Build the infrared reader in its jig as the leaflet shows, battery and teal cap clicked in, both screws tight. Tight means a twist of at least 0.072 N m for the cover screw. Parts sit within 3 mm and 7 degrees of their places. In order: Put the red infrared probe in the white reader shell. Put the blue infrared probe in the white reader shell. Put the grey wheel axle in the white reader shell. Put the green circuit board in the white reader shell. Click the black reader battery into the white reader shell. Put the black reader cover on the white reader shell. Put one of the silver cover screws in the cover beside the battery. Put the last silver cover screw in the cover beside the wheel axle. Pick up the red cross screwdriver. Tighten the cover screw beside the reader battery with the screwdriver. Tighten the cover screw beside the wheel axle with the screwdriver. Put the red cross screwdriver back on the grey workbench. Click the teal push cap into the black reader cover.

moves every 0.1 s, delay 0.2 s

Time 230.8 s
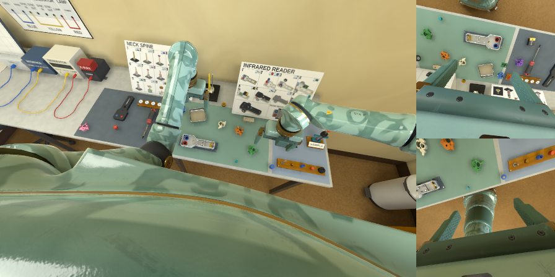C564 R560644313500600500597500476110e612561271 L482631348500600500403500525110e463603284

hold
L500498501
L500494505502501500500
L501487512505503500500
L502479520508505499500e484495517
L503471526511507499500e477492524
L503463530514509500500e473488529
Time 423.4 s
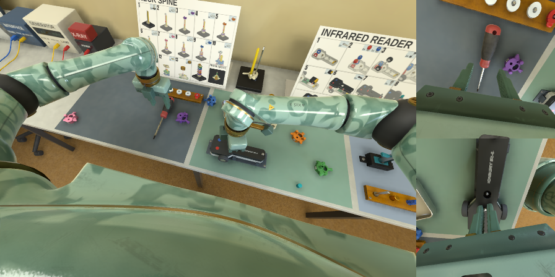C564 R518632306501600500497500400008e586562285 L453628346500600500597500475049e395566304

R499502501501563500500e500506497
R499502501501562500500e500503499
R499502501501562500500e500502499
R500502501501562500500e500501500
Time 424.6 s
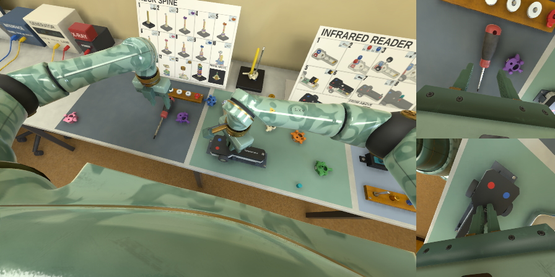C564 R518632306500600500459500591008e586568283 L453628346500600500597500475049e395566304

R500502500501563499500
R500502500501558500500
R500502500500537500500
R500502500500515500500
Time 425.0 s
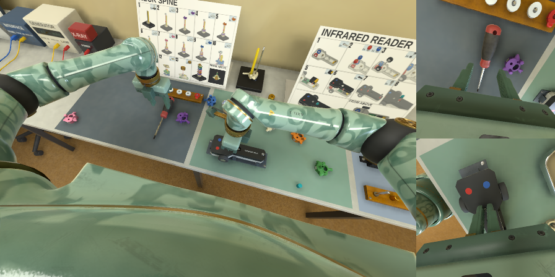C564 R518632306501600500545500589008e586571281 L453628346500600499597500475049e395566304

hold
hold
R500502500500500500512 L500510500
R500501500 L500520501
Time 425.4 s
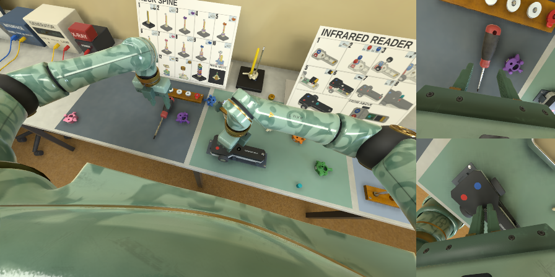C564 R518632306500600500564500577008e586574279 L453628346500600500597500475049e395566304

R500496500 L500525500
R500492500 L500525501501500500500
R500487500 L500524500
R500484499 L501521500
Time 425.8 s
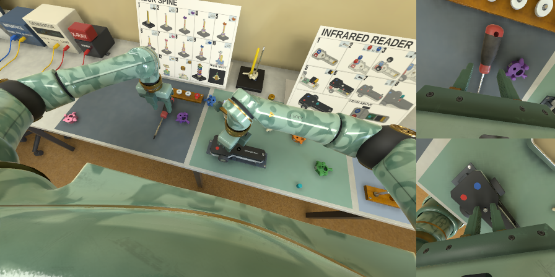C564 R518631306500600500564500577020e586574279 L453636346500600499597500475049e396569303

R500478500 L500512500
R500474500 L500505500500500500460
R499477500 L500500500501500499460
R499485499 L500499500501500499465
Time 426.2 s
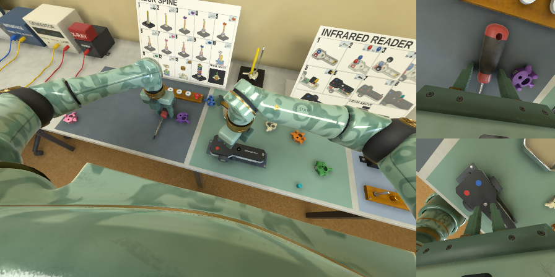C564 R518624306500600500564500577020e586571281 L453643346500600500597500475048e398573302

R500492500 L500499499500500500500
hold
hold
hold
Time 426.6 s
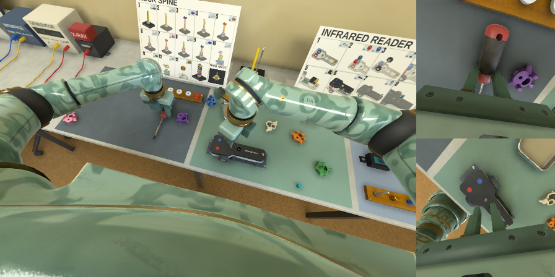C564 R518618306500600500564500577020e587567283 L453643346500600500597500475027e398573302

R500495500500488500535
R500490502500474500500
R501485503500460500500
R501483504500450501500 L500499500
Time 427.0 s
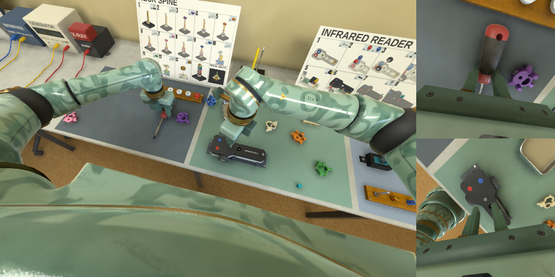C564 R518617306500600500555500583041e587566283 L453643346500600500597500475027e398573302

R501481505500445501500 L500494500
R501480504499444500500 L500489500
R501479504500442500500 L500484499
R500479505500442500500 L500480499
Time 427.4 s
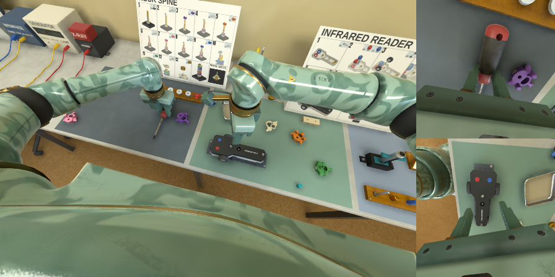C564 R519610308500600500486500599055e588555286 L453642346500600500597500475027e398573302

R501480505500443500500 L500472499500499500500
R501479505500442500500 L502466499500495500500
R501480504500443501500 L507467496499478500500
R501479505499442501500 L514470493499461500500
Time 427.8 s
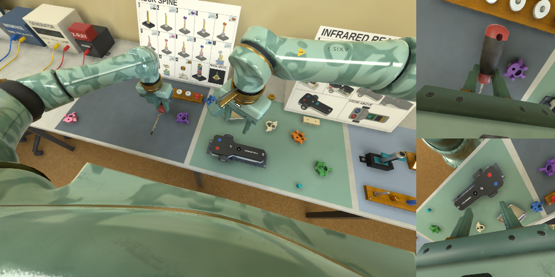C564 R519601310500600500417500556055e588542289 L453632346500600501597500476027e396569303

R502480505500442500500 L518476492499449500500
R501480505500442500500 L519482491500445499500
R501480504500442500500 L520485491500443499500
R501479504500443501500 L520486491499443499500
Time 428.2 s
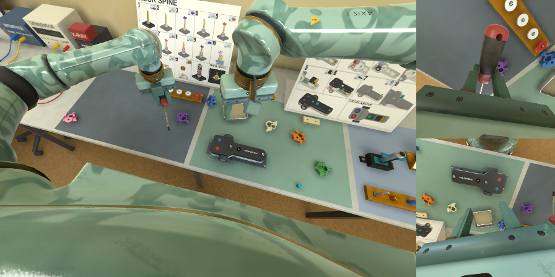C564 R519593312500600500403500475055e587530289 L459621344500600500594500534027e396563306

R501479505500442501500 L520486491499442500500
R501480505500442500500 L520486491499442500500
R500480505500442500500 L520486491500442499500
R500480505500442500500 L520486491500443499500
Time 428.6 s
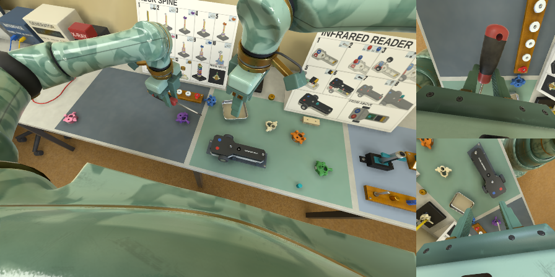C564 R520584315500600500454500411055e587520288 L467615340500600500539500592027e400559311

R501480504500442500500 L519485491499443499500
R501480505500442500500 L520485491498442499500e514487510
R501480505499442500500 L521486490496443498500
R501479505499442500500 L523487488492443497500
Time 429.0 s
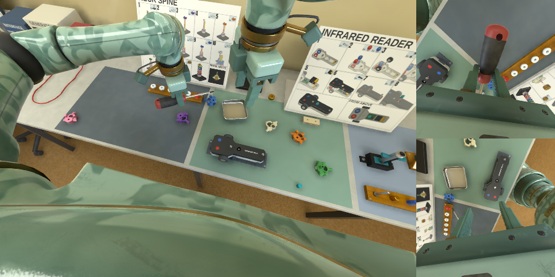C564 R520576317500600500535500406055e585512286 L475609337500600500458500591027e405553315

R501480504500444501500 L524488487487448495500
R501481504500447501500 L526489487483452492500
R501485503500456500500 L528489486479456488500
R500489502500467500500 L529490486475460484500
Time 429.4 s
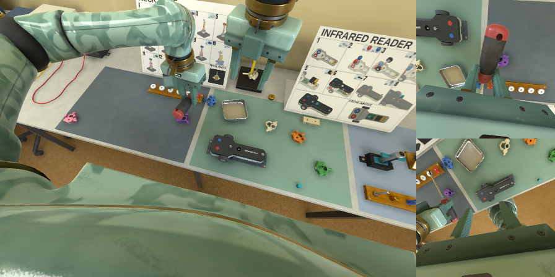C564 R520568319500600500593500462055e584506284 L485605332508599489406511533027e410548319

R500494501500482500500 L530491486473464481500
R500497500 L531491487471467478500
L531490488470467476500
L530489490471468475500
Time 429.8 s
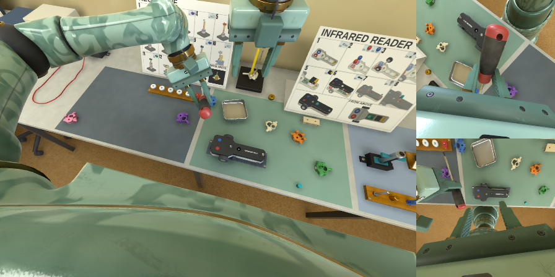C564 R521564320500600500600500501055e583503283 L498601326541585468410532471027e409551318

L530489491471468475500
L529489492471468475500
L528489493471467476500
L525489495472468477500
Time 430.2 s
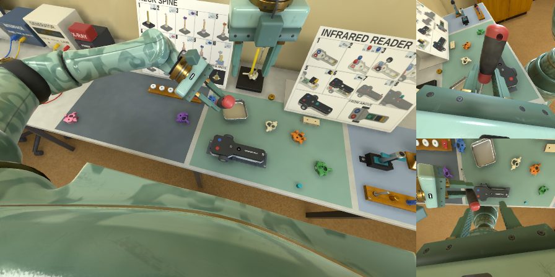C564 R521564320500600500600500501055e583502283 L511596322580549467447533422027e402563310

L521491496475472479500
L516493498480477483500
L509496499489486490500
hold
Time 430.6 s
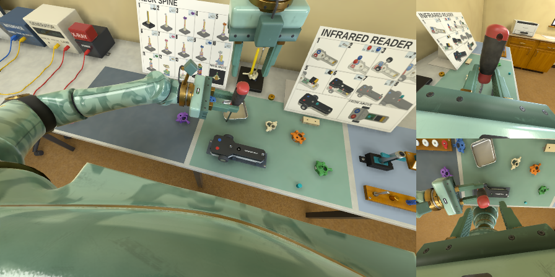C564 R521564320500600500600500501055e583502283 L521592320599513493492506400027e399577300

L500500499500499499500
hold
hold
L500499500
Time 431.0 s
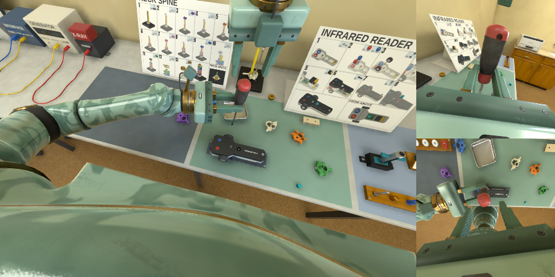C564 R521564320500600500600500501055e583502283 L523592320600507501501500400027e399582296

hold
R500506500
R499517500
R499526501
R499530501
R499530501
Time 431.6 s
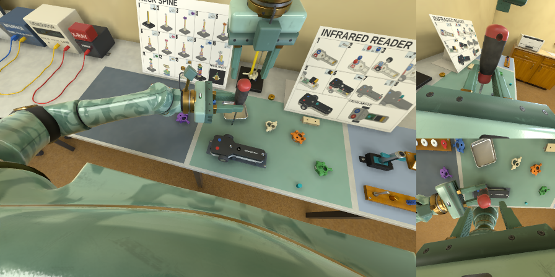C564 R520567320500600500600500501055e583504284 L523592320600507501501500400027e399582296

R499527501
R499520501
R499510500
hold
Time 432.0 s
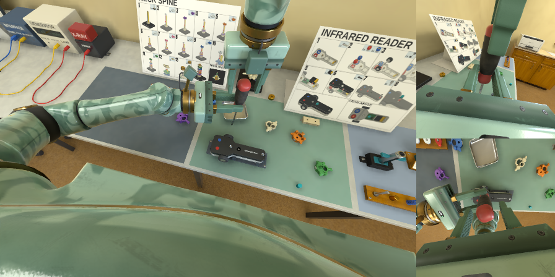C564 R520579321500600500600500501055e583511287 L523592320600507501501500400027e399582296

hold
R500499499500499500460
R500500500500499500460
R500500500500500500460
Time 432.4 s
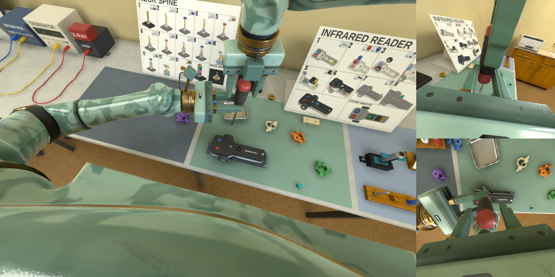C564 R520582321500600500600500501055e583512288 L523592320600507501501500400027e399582296

R500500499500500500471
hold
hold
hold
L500499499500500500523
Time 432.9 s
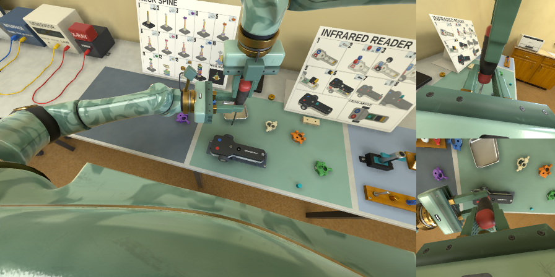C564 R520582321500600500600500502029e582512288 L523592320600507501501500400027e399582296

hold
hold
R500499500 L500500500
L497500500
L485499499
